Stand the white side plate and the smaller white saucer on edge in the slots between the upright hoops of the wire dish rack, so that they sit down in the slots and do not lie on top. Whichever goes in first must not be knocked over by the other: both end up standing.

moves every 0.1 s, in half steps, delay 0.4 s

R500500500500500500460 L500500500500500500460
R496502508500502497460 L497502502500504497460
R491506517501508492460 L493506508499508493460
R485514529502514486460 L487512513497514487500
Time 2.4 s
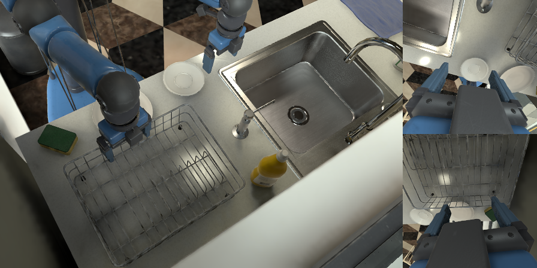C563 R482693335500600500425500434094e431653393 L542703409500600500425500434094e497668471

R480518543501520479460 L482518516497520482460
R475522552502524476460 L477520520497524480460
R472524555502526476500 L476520521496526478463
R473524554502526473500 L477518520496528478500
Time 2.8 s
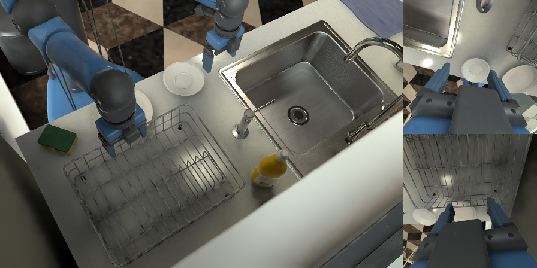C563 R481694337504600500422504437068e429656394 L541704410504600500423503437080e496670472

R475524552502526473500 L480518520497528477500
R475524552503526475500 L480518520497528477500
R475526552503524475500 L480516520496528478500
R474524551502524473500 L480514520496526478500
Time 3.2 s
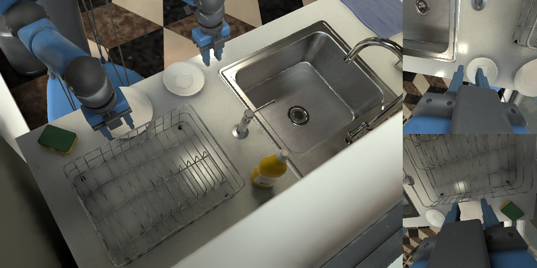C563 R476699348522598499414519452041e418671404 L536709414519598494413514452022e487677480

R474524551502526473500 L480512520497526477500
R472524552502526473500 L480512520497528477500
R472524552502526473500 L479510519497528477500
R474522551503524475500 L479510519496526478500
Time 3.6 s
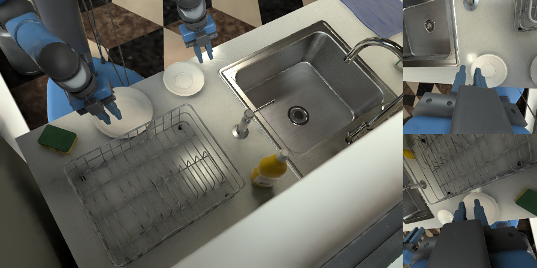C563 R470705359541591494412537469021e404683419 L532712418533593486409528471021e478684491

R474522551503524475500 L480510520496526478500
R472522549502526473500 L480510520497528477500
R471522550502526473500 L479508519497528477500
R471522550502526473500 L477508520496528478500
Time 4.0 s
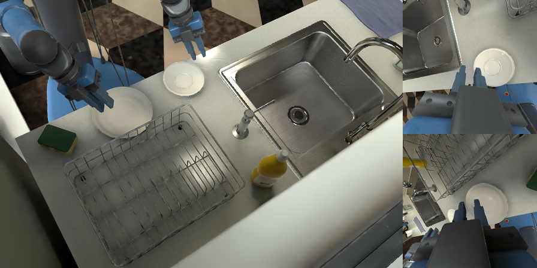C563 R464710371556582486417555487021e389689438 L528715423545586476411544489021e470688504

R471520550502526473500 L477508520496526478500
R471520550500526474500 L479510519497526477500
R471522550500526474500 L478508517497528477500
R471522548502524473500 L476508518496528478500
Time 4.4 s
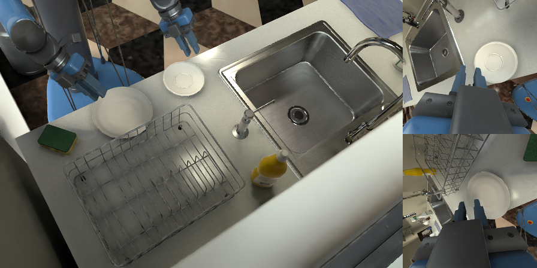C563 R458715382568570475429570504021e375689458 L523717427553577464419558506021e463690518

R471520545502524473500 L476508518496528478500
R475516537501520479500 L476508518497528477500
R481510527500514487500 L476510518497526477500
R488506514499508493500 L476510518496526478500
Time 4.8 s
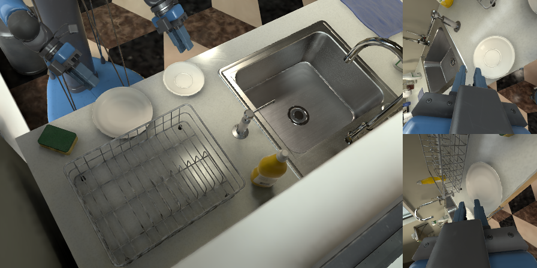C563 R451719393574556462446583517021e360682476 L518718431556566450433571520021e458689532

R496502505499504496500 L476510518496528478500
R502500499 L476508518496528478500
L476508518497526480500
L479508516498520484500
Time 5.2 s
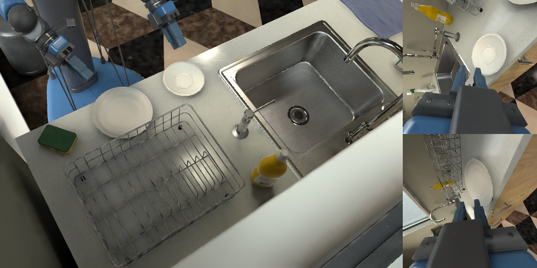C563 R446723400575546453460589524021e348676482 L513720435555555437451582530021e453685545

L486504511497514487500
L491502505498508491500
L497502502500504497500
hold
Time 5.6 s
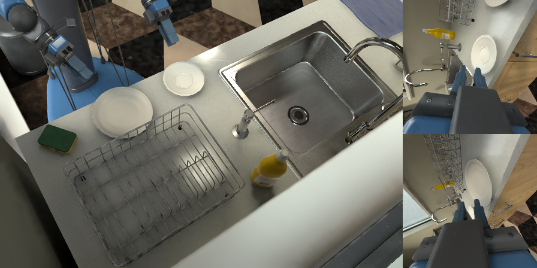C563 R446723400575545452462589524021e346675482 L508722439549545426472589535021e448681554

hold
hold
R500506500 L500504500
R500518500e501518502 L500518500e502518499
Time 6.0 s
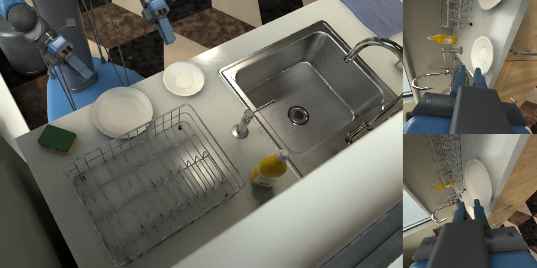C563 R446723400575545452462589524021e346675482 L506723440547542423478591536021e446680556

R500534500e501536502 L500536500e500536500
R500546500e500544500 L500546500e502544499
R500550500e502542499 L500548500e502542499
R500546500e502542499 L500544500e502542499
R500534500e500540503 L500536500e500542500
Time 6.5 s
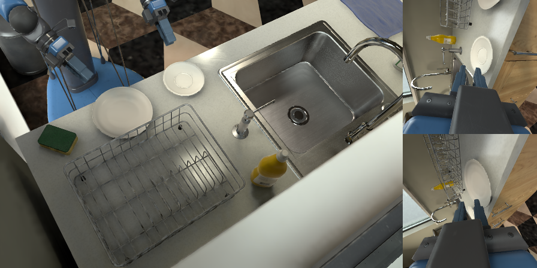C563 R446725400575545452462589524021e346676482 L506725440547542423478591536021e446681556

R500518500e498532504 L500520500e500534503
hold
hold
hold
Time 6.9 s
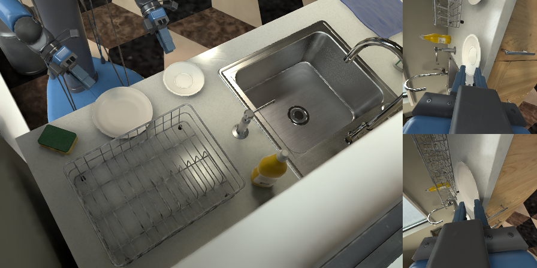C563 R446735400575545452462589524021e346686481 L506735440547542423478591536021e446691556

R500502500
hold
R503506498 L504506495
R512516493 L509518485
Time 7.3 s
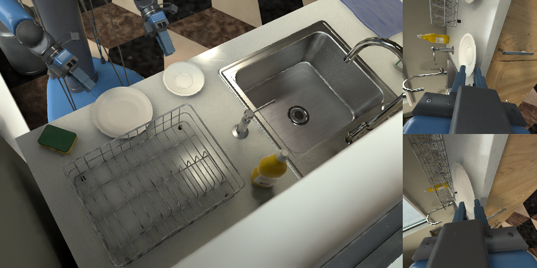C563 R446737400575545452462589524021e346690482 L506737440547542423478591536021e446695556

R519524488 L511524479
R522526486 L514526476
R522520486 L516520475
R522512486 L514510476
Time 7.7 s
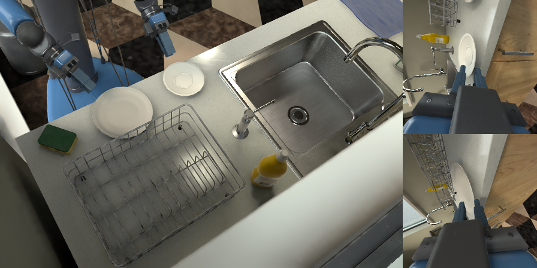C563 R447739400575545452462589524021e346690481 L507739439547542423478591536021e446695556

R520504487 L513504477
R519502488 L511500479
R515500491 L511500484
R506500495501500502500
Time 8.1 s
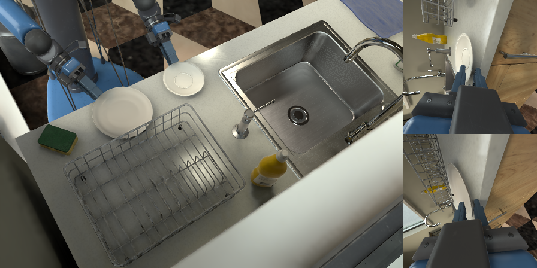C563 R451743397575545452462589524021e349694477 L510743434547542423478591536021e448698550

R502500499
hold
R500500500500500500479 L498500501500500500479
hold
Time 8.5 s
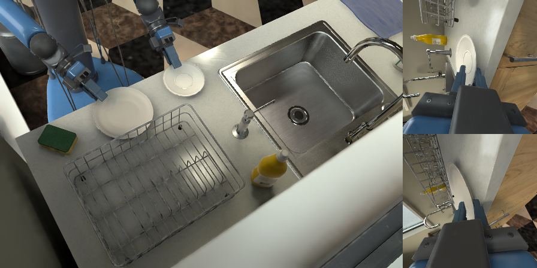C563 R455744395575545452462589524021e352696473 L512744430547542423478591536021e450700545

hold
hold
hold
L500498500
L500498500
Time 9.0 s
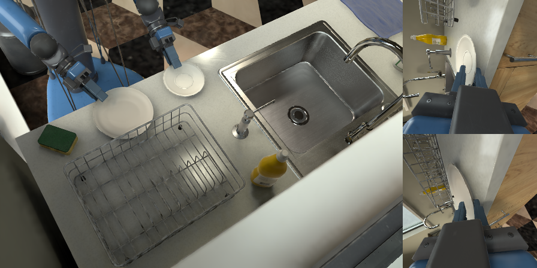C563 R455744395575546452461589525021e353696473 L512744430547542423478591536021e450700545

hold
hold
hold
hold
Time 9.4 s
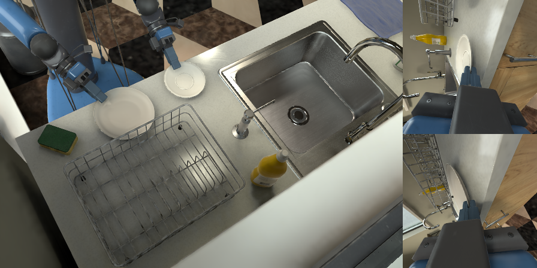C563 R455744394574547452461588525004e353696473 L512744430547542423478591536002e450700545

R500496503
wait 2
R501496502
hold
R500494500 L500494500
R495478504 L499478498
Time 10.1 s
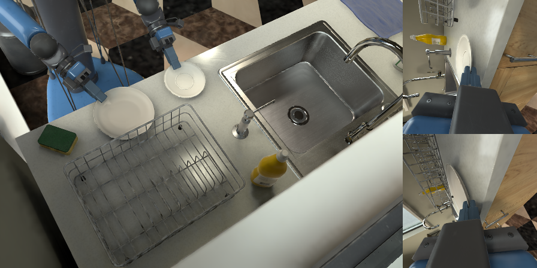C563 R455744395574547452461588525004e353696473 L512744430547543423478590536002e450700545

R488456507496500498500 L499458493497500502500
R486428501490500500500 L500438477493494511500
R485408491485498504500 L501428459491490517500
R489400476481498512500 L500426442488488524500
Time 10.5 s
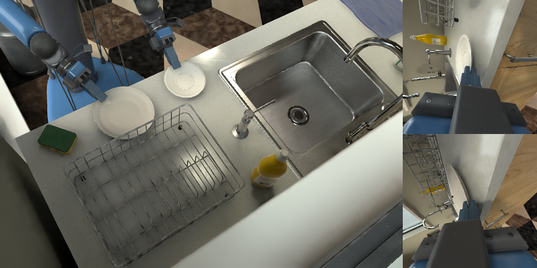C563 R455743395574547452460588525004e353696473 L512743430547543423478590537002e450700545

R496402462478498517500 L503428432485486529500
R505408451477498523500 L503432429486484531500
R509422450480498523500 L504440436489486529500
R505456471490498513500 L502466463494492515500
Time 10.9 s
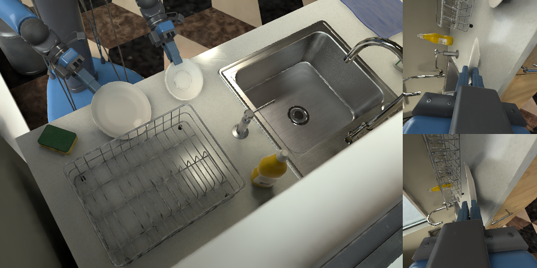C563 R452726394574545449458589518008e350694477 L512730424547544423467589531011e452701543

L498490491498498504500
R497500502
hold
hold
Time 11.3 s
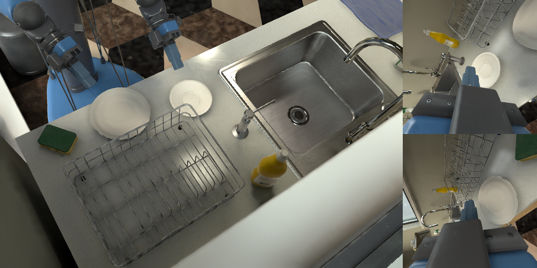C563 R453708384568547444445583503000e356697473 L513716409546546424446582518000e459704529

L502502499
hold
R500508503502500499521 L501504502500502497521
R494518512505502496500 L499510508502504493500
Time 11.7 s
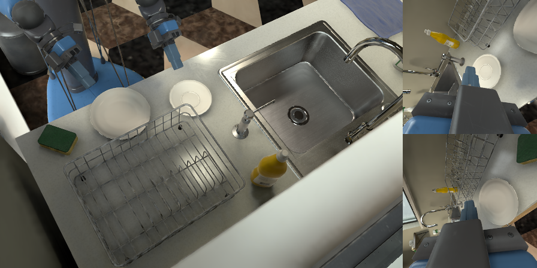C563 R452708384568547444445583503000e358698472 L513715410546546424446582517000e460704528

R489536521508502494500 L499522518504506489500
R486554531511504489500 L500536526508510484500
R484566538515506486500 L501544527508514478500
R481574540515504486500 L500552530510514477500
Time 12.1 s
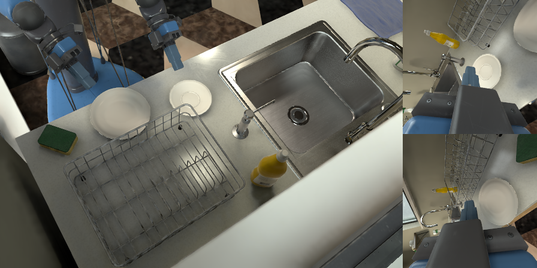C563 R452709384568548444445583504000e357698472 L513716410545546424447583518000e460704528

R481574540515504486500 L500554530510514477500
R484570538515506486500 L501554527508514478500
R486558531514504489500 L503548523508512481500
R490542523509502493500 L501536517505508486500
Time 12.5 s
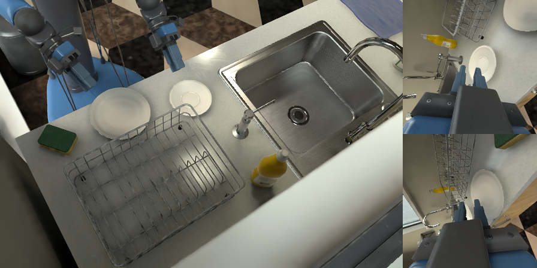C563 R449722391570547446453587514021e351694477 L513725415545544422461588527021e457704534

R494524512505502496500 L500522510502504493500
R498510507 L500510503
R498502501502500499500
hold
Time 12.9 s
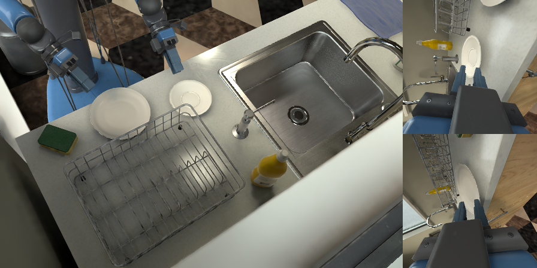C563 R445736399573546449461589525021e345690481 L513736421544542421477591536021e454702539

R500498500
hold
hold
R509510495 L505510491502500499500
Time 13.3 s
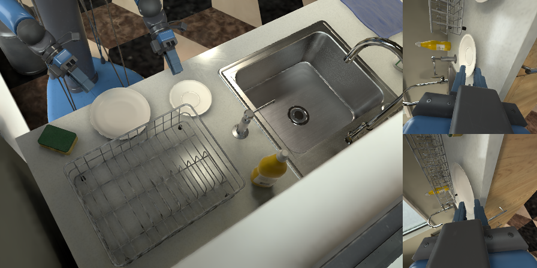C563 R445738400573545449463589526021e344690481 L513738421544542421479591537021e453702539

R517520489 L512522483
R522524486 L514526476
R523522484 L514522476
R523516484 L513512477
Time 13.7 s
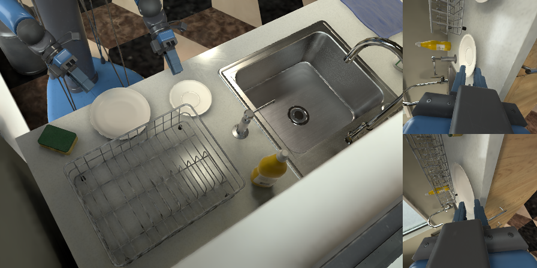C563 R445738400573545449463589526021e344690481 L513738421544542421479591537021e453702539

R520508487 L513504477
R519502488 L511502479
R517500489 L511500481
R511500491 L507502489
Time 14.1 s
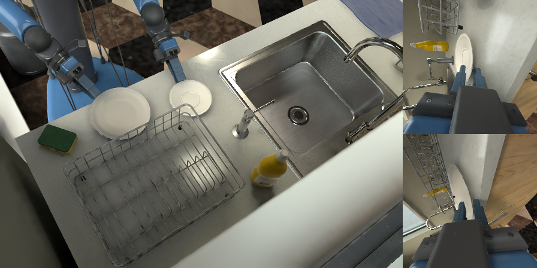C563 R450743397573545449463589526021e348693476 L516743416544542421480591537021e456703534

L504500495
hold
R500498500498500501479 L498498501500500500479
hold
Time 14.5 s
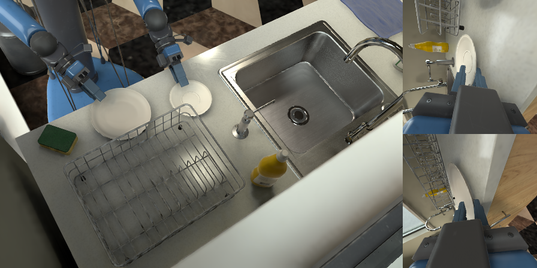C563 R454744394573545449463589526021e351695473 L519744412544542421480591537021e458704529

hold
L500500500
hold
hold
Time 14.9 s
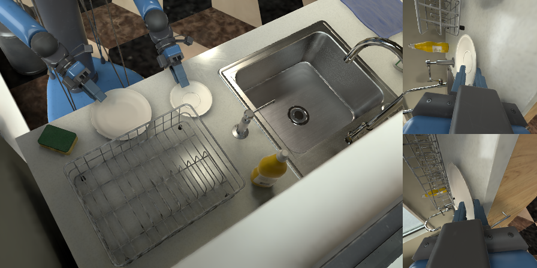C563 R454744394573546449462589526021e351696472 L519744412544542421480591537020e458704528

hold
hold
hold
hold
